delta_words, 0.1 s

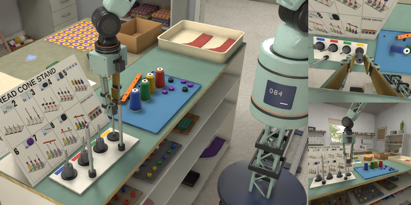R -155 770 1167, 1 100 0, 54 0 84, 36. Base. Camera 931, 0 54 84, 100 -1 0

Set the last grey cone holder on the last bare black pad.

R down 13 tipaway 0 close 4 B500500500
